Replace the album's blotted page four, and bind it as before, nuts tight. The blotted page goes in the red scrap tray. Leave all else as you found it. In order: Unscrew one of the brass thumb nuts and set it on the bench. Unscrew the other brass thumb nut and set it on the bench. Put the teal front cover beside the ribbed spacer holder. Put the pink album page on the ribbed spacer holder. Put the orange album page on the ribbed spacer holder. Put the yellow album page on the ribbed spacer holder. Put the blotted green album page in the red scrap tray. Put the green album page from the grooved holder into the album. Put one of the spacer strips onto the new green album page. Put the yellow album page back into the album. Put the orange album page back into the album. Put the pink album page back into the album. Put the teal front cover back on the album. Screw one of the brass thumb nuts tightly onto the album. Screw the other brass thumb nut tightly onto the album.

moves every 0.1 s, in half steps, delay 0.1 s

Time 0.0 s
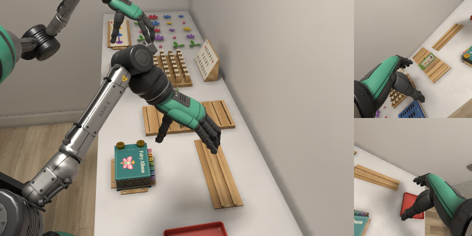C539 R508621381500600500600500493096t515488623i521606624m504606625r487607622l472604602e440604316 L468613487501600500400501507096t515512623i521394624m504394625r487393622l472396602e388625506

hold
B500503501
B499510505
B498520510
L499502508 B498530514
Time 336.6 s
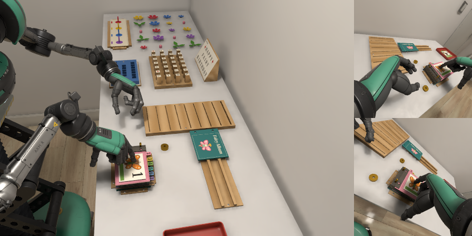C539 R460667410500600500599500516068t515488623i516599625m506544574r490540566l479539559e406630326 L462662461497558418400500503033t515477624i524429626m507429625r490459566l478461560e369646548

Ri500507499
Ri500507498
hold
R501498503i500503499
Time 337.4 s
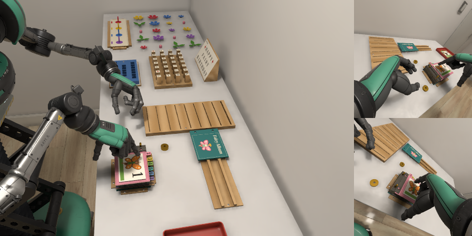C539 R463664414500600500599500516072t515488623i515606624m506544574r490540566l479539559e411634332 L462662461498558418400500503033t515477624i524429626m507429625r490459566l478461560e369646548

R529506544
R526510539
R515516522
R504522506
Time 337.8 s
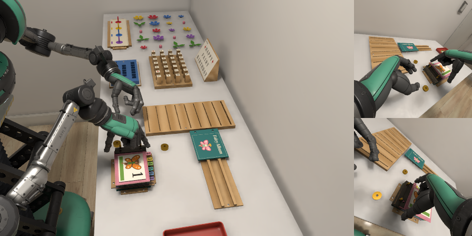C539 R469666423501600500599500516072t515488623i515606624m506544574r490540566l479539559e416638341 L462663461498558418400500503033t515477624i524429626m507429625r490459566l478461560e369646548

R498520499
R500514500
R500512500
R500512500
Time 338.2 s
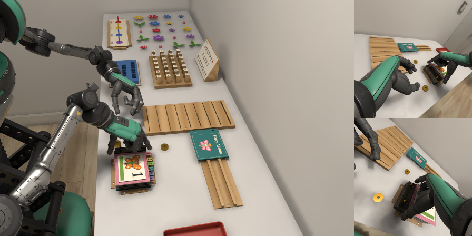C539 R469670423501600500599499516072t515488623i515606624m506544574r490540566l479539559e415639340 L462662461498558418400500503033t515477624i524429626m507429625r490459566l478461560e369646548

hold
hold
Rt500502501i500497501
Rt500503501i500496501
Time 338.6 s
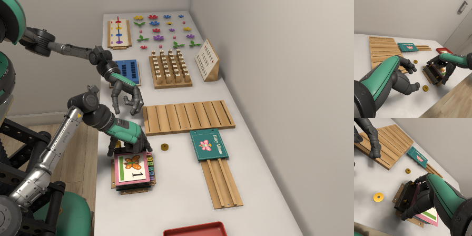C539 R469671423501600500599499516071t515488623i515605624m506544574r490540566l479539559e415639340 L462662461498558418400500503033t515477624i524429626m507429625r490460566l478461560e369646548

Rt500507502i500493502m500500497r500500497l500500498
R500498500t500502501i500498501m499500500r500500501l500500501
Rt500502500m500500501r500500501l500500501
hold
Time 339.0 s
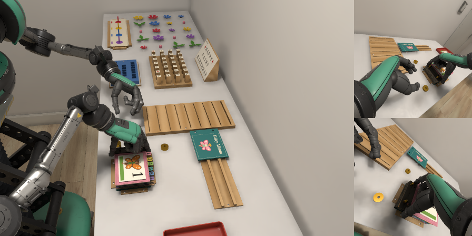C539 R469671423501600500599499516066t515491624i515602625m506544574r490540566l479539559e415639340 L462662461497558418400500503033t515477624i524429626m507429625r490460566l478461560e369646548

R500498500t500503500i500497500
Rt500504501i500495501m500500499r500500499l500500499
R502498501t500508502i500492502m500500497r500500497l500500497
hold
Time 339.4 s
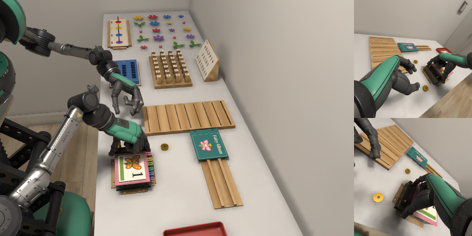C539 R469671423501600500599499516064t515493624i515600625m506544573r490540565l479539559e415639340 L462662461497558418400500503033t515477624i524429626m507429625r490460566l478461560e369646548

Rt500508502i500492502m500500497r500500497l501500497
Rm500500497r500500497l501501498
Rm500500497l501501498
Rt500506502m500500497r500500497l500500498
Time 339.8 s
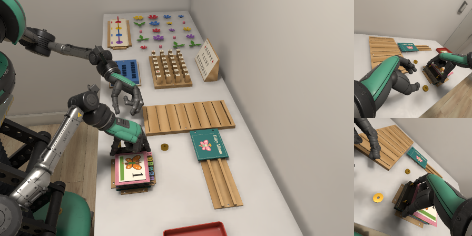C539 R470671423501600500599499516063t515494624i515600625m506544569r490540561l479540555e415639341 L462662461497558418400500503033t515477624i524429626m507429625r490460566l478461560e369646548

Rt500504501i500494501l500500498
Rt500502501i500498501m500500501r500500501l500500501
Rt500501500i500501500
R498502499t499500499i500502499
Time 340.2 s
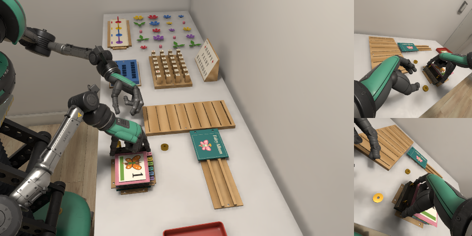C539 R470671423501600500599499516064t515493625i515600625m506544568r490540561l479540555e415639341 L462662461497558418400500503033t515477624i524429626m507429625r490459566l478461560e369646548

Rt499499499i500502499
Rt499498499
Ri500503499
Ri500504499
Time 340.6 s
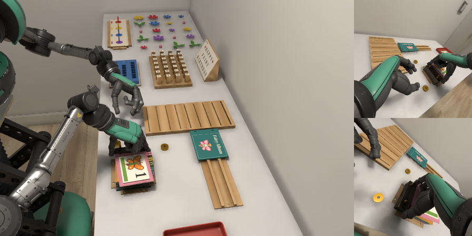C539 R469671423501600500599499516066t514491623i515600625m506544569r490540562l479540556e415639340 L462662461497558418400500503033t515477624i524429626m507429625r490459566l478461560e369646548

Rt500501499
Rt501501500
Rt501499500m500500502r500500502l500500501
Rt501498501m500500503l500500502
Rm500500504r500500502
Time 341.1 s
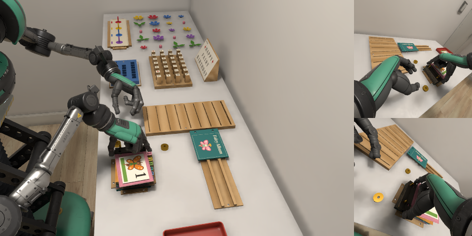C539 R469671423501600500599499516068t515491623i515604624m506544570r490540563l479540556e415639340 L462662461497558418400500503033t515477624i524429626m507429625r490459566l478461560e369646548

Rt500499500r500500502l500500502
Rr500500502
Rt500499500m500500501
Rl500499501
hold
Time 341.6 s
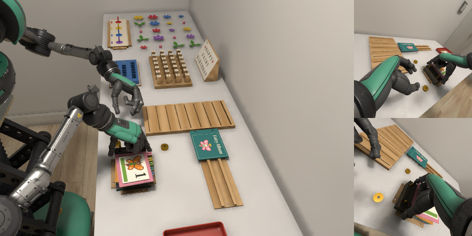C539 R469671423501600500599499516070t515489623i515604624m506544574r490540566l478539559e415639340 L462662461497558418400500503033t515477624i524429626m507429625r490459566l478461560e369646548

Rt500499500i500501500
Ri500502499
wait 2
Ri500503499
hold
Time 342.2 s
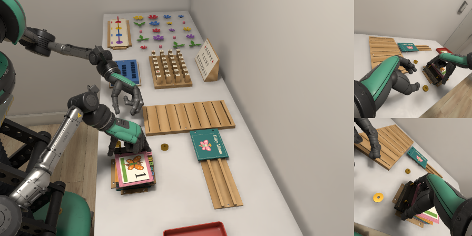C539 R469671423501600500599499516070t515488623i515602625m506544574r490540566l478539559e415639340 L462662461497558418400500503033t515477624i524429626m507429625r490460566l478461560e369646548

hold
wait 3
R500496500
R500486500
R501478498
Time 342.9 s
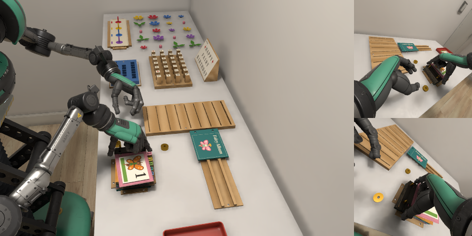C539 R469671423501600500599499516071t515488623i515604624m506544574r490540566l478539559e415639340 L462662461497558418400500503033t515477624i524429626m507429625r490459566l478461560e369646548

R502482482
R504492463e487476466
R506498453
R506500453
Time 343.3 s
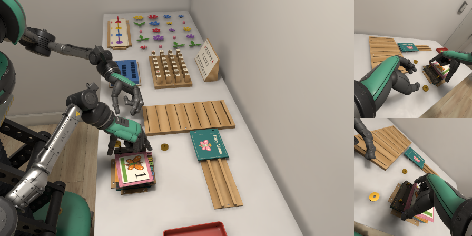C539 R470668418501600500599499516071t515488623i515604624m506544574r490540566l478539559e413635335 L462662461497558418400500503033t515477624i524429626m507429625r490459566l478461560e369646548

R504502472
R501500490
hold
hold
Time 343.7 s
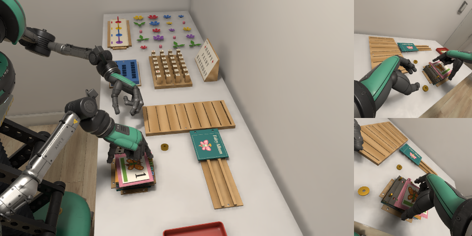C539 R471668413501600500599499516071t515488623i515604624m506544574r490540566l478539559e411633332 L462662461498558418400500503033t515477624i524429626m507429625r490459566l478461560e369646548

hold
hold
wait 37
R503494484t500505501i500499500
R509490467500498500500t500511501i500493501
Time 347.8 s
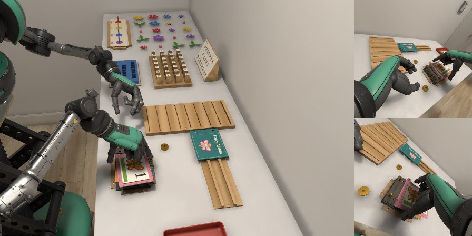C539 R471667412501600500599499516070t515489623i515604624m506544574r490540566l478539559e411633331 L462663461497558418400500503033t515477624i524429626m507429625r490460566l478461560e369646548

R512492455500496500500t500515501i500489501
R513496452502494501500t500513500i500491500
R513498452502494501500t500505500
R513498452500496500500t500503500i500503499
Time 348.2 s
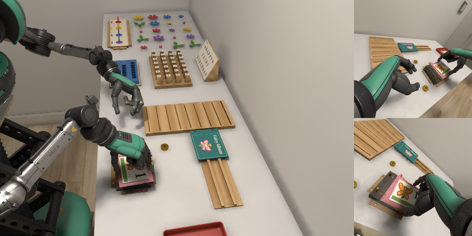C539 R474666402501600500598499520048t515505624i515591626m506544574r490540566l478539559e405626324 L462662461497558418400500503033t515477624i524429626m507429625r490459566l478461560e369646548

R513498452500496500500t500513500i500491501m500500499r500500499l501500499
R515498452500496500500t500502500i500499500m500500501r500500501l501500500
R513500452500496500500i500497500m500500501
R512502455500496500500i500501499m500500501r500500501l500500501
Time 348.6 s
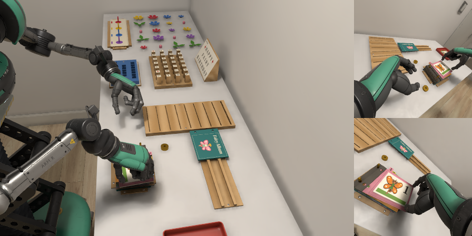C539 R477666392501600500597499523042t515509624i515588626m506544575r490540566l479539559e400619319 L462663461497558418400500503033t515477624i524429626m507429625r490459566l478461560e369646548

R507510475
R502518494500498500500
R498520506
R497514509
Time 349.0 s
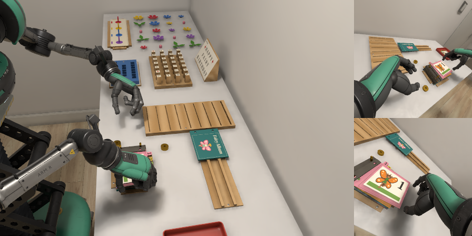C539 R478669389500600500597500525044t515506624i515588625m506544575r490540566l479539560e398617317 L462663461497558418400500503033t515477624i524429626m507429625r490459566l478461560e369646548

R498506506
R499502502
hold
hold
R499502504
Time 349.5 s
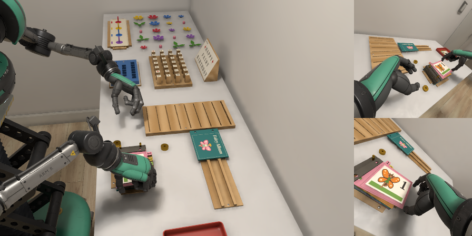C539 R478670390500600500597500525044t515506624i515588625m506544575r490540566l479539560e398619318 L462662461497558418400500503033t515477624i524429626m507429625r490459566l478461560e369646548

R496502505
R496502505500502500500
R495500502500504500500
R495500502500504500500
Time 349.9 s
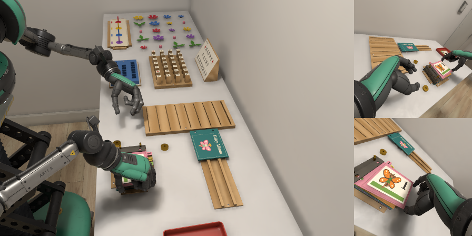C539 R477671390501600500597499524044t515506624i515588625m506544575r490540566l479539560e399620318 L462662461497558418400500503033t515477624i524429626m507429625r490459566l478461560e369646548

R495500502500504500500
R495500502500504500500
R495500502500504500500
R495498502500504500500
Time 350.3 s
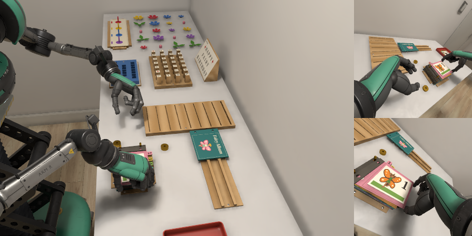C539 R476671391501600500598499521044t515506624i515588625m506544575r490540566l479539560e399620318 L462662461497558418400500503033t515477624i524429626m507429625r490459566l478461560e369646548

R495498502500504500500
R495500502500504500500
R494500504500504500500
R494500504500504500500
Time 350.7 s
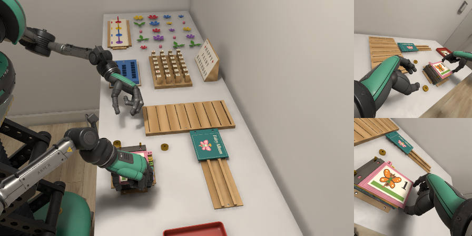C539 R475671391501600500598499518044t515506624i515588625m506544575r490540566l479539560e399620319 L462662461497558418400500503033t515477624i524429626m507429625r490459566l478461560e369646548

R495500502500504500500
hold
hold
hold
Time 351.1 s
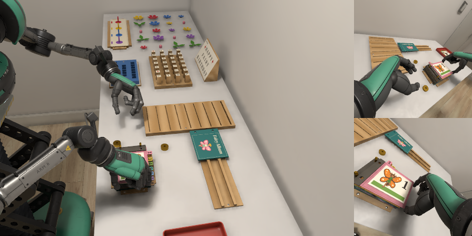C539 R474671392501600500599499516044t515506624i515588625m506544575r490540566l479539560e399621319 L462662461497558418400500503033t515477624i524429626m507429625r490459566l478461560e369646548

hold
R501498498
R501498496
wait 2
R499500497
hold
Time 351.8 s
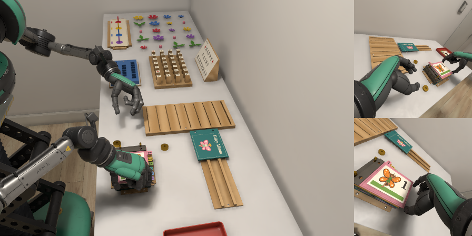C539 R474671391501600500599499516044t515506624i515588625m506544575r490540566l479539560e398620318 L462662461497558418400500503033t515477624i524429626m507429625r490460566l478461560e369646548

Rt500498500i500502500
R501498498
R501494498t500497500i500502500
R500480500t500493500i500507500
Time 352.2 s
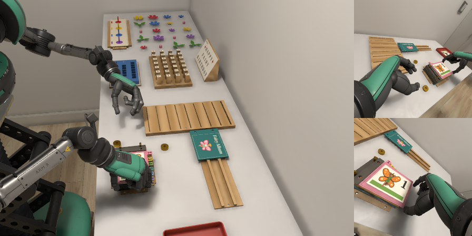C539 R474671391501600500599499516047t515505624i515589625m506544575r490540566l479539560e398620318 L462662461497558418400500503033t515477624i524429626m507429625r490459566l478461560e369646548

R498470506t500488500i500512500
R498478518t500485498i500515498
R495492532t500489498
R495498538
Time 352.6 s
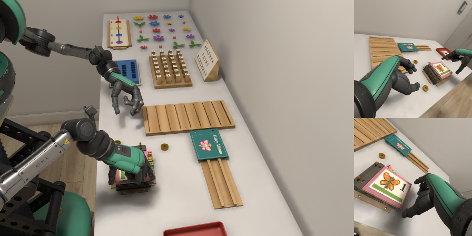C539 R474666394501600500599499516067t515491624i515603625m506544575r490540566l479539560e399620319 L462662461498558418400500503033t515477624i524429626m507429625r490459566l478461560e369646548

R495500538e524522521
R496502537
R496502537
R495502538
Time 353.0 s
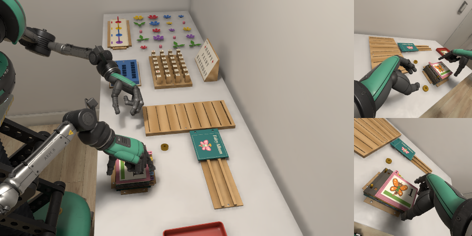C539 R473667403501600500599499516071t515488623i515604624m506544575r490540566l479539560e405627325 L462662461497558418400500503033t515477624i524429626m507429625r490459566l478461560e369646548

R495500538
R494500536
R494502536
R496508528
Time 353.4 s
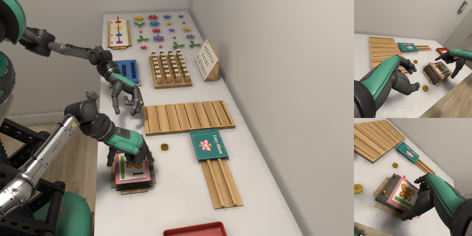C539 R472667411501600500599499516071t515487623i515604624m506544575r490540566l479539560e410632330 L462663461497558418400500503033t515477624i524429626m507429625r490460566l478461560e369646548

R497512520
R497510509
hold
hold
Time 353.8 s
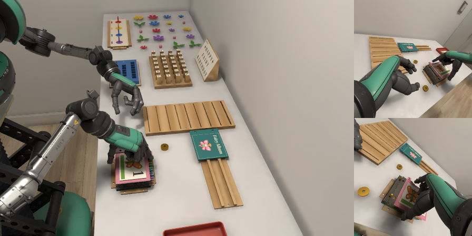C539 R471669413501600500599499516071t515487623i515604624m506544575r490540566l479539560e411634332 L462663461497558418400500503033t515477624i524429626m507429625r490460566l478461560e369646548

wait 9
R500504500
R502510501
R502514501
R500512500
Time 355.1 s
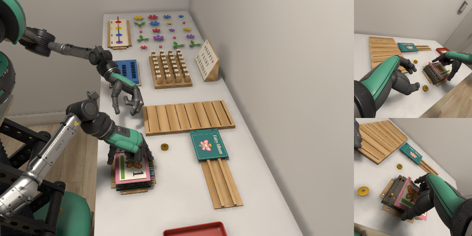C539 R471670413501600500599499516071t515487623i515604624m506544575r490540566l479539560e410635332 L462662461497558418400500503033t515477624i524429626m507429625r490459566l478461560e369646548

R500508500
hold
hold
Rt500503501i500499500
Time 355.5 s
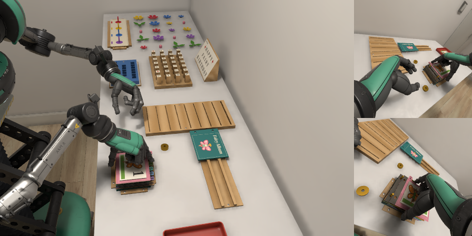C539 R471672413501600500599499516072t515487623i515604624m506544575r490540566l479539560e410635332 L462662461498558418400500503033t515477624i524429626m507429625r490460566l478461560e369646548

hold
R500498500t500505502i500497501
hold
Ri500499500
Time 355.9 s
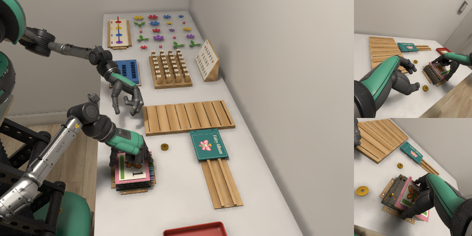C539 R472671413501600500599499516066t515491624i515601625m506544575r490540566l479539560e410635332 L462663461497558418400500503033t515477624i524429626m507429625r490459566l478461560e369646548

Rt500501500i500498500
Rt500507502i500495502m500500499r500500499
R498498499t500519503i501485503m500500497r500500497l500500498
Rt500531503i501474503l501500497
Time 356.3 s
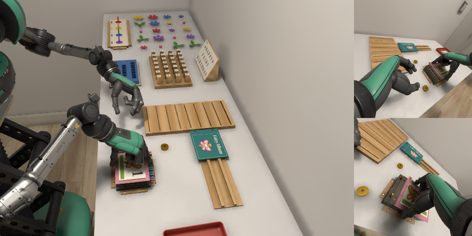C539 R471671413501600500599499516063t515494625i515599626m506544574r490540565l479539559e410635332 L462663461497558418400500503033t515477624i524429626m507429625r490459566l478461560e369646548

Rt501531502i502471502m500500497r500500497
Ri501470502m500500497r500500497l501501497
Rm500500497r500500497
Rm500500497r500500497l500500498
Rm500500497r500500497l500500498
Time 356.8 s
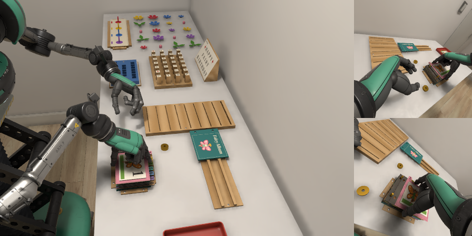C539 R471671413501600500599499516060t515495625i515598626m506544569r490540561l479540555e410635332 L462662461497558418400500503033t515477624i524429626m507429625r490460566l478461560e369646548

hold
Rm500500497r500501497l500501498
hold
Rt500530502m500500497l500501498
hold
Rm500501498r499501499l500501499
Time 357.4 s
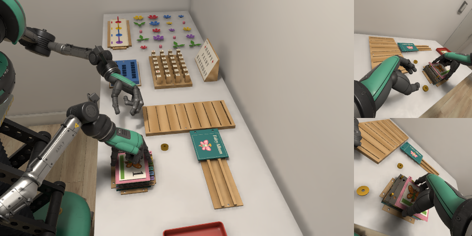C539 R471671413501600500599499516061t515495625i515597626m506544564r490541557l479541551e410635332 L462662461498558418400500503033t515477624i524429626m507429625r490459566l478461560e369646548

R500498500
R500496500
R501494498t501530502r500502499
R501492498
hold
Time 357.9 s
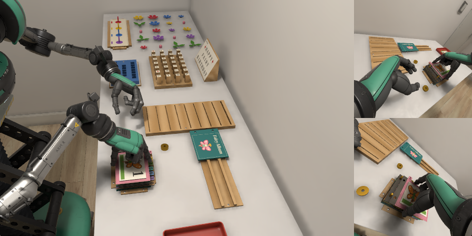C539 R471670413501600500599499516061t515495625i515597626m506545563r490543556l478542551e410634332 L462662461497558418400500503033t515477624i524429626m507429625r490460566l478461560e369646548

hold
hold
R500490500
R500482500
R500478500
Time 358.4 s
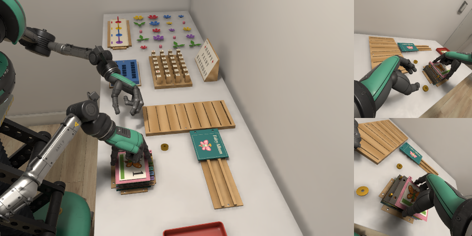C539 R471669413501600500599499516061t515495625i515597626m506545563r490543556l478542551e411634332 L462662461497558418400500503033t515477624i524429626m507429625r490459566l478461560e369646548

R500480500
R499486504
R499492508
R498496512
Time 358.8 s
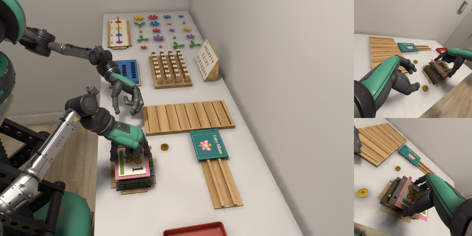C539 R471665413501600501599499516061t515495625i515597626m506545563r490543556l478542551e412634333 L462662461497558418400500503033t515477624i524429626m507429625r490459566l478461560e369646548

R498500512
R499502510
R497502508
hold
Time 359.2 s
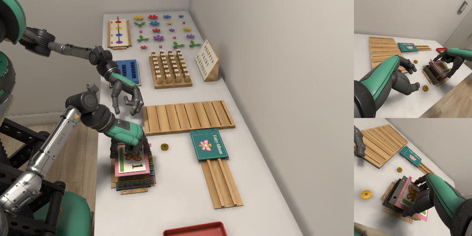C539 R471665416501600500599499516061t515495625i515597626m506545563r490543556l478542551e413635335 L462663461497558418400500503033t515477624i524429626m507429625r490459566l478461560e369646548

R499500502
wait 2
R500500500
R500502500
R500504500
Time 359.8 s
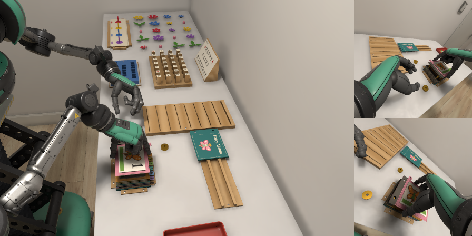C539 R471666416501600500599499516061t515495625i515597626m506545563r490543556l478542551e413635335 L462662461497558418400500503033t515477624i524429626m507429625r490459566l478461560e369646548

R500504500
R500504500
R500504500
R500504500
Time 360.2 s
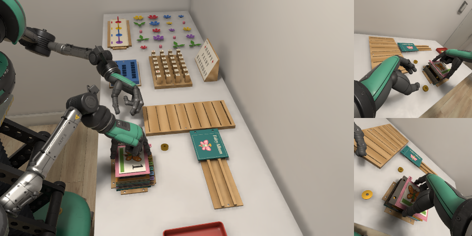C539 R471667416501600500599499516061t515495625i515597626m506545563r490543556l478542551e413635335 L462662461497558418400500503033t515477624i524429626m507429625r490459566l478461560e369646548

R500504500
hold
hold
R498500499
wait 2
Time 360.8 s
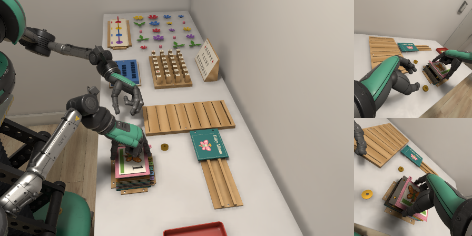C539 R471668416501600500599499516061t515495625i515597626m506545563r490543556l478542551e412636335 L462662461497558418400500503033t515477624i524429626m507429625r490460566l478461560e369646548

hold
R498500499
hold
R496500499
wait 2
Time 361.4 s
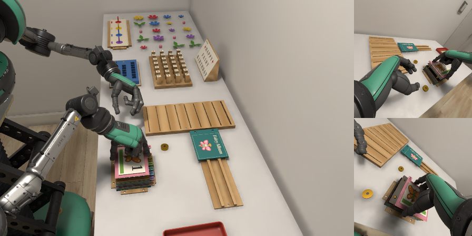C539 R471668416501600500599499516061t515496625i515598626m506545563r490543556l478542551e412635334 L462663461497558418400500503033t515477624i524429626m507429625r490459566l478461560e369646548

hold
R500500500
R502500501
R502500501
R502502501
